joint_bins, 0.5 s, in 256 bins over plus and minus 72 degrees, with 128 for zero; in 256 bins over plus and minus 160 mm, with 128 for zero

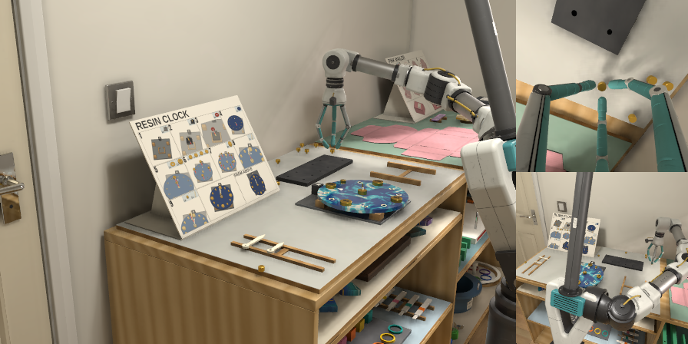R joints 126 38 -94 56 -83 102 -161, 755 -282 875, 0 0 -100, 100 -2 0, 25, tips 0 -19 200, 16 9 200, -16 10 200. Torso joints 121. Base. Camera -316 1467 1418, 60 -74 -30, -78 -63 0

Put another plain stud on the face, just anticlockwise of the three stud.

127 129 128 129 128 127 129 36 128 128 128 128 128 128 128 128 128 128 128 128 128
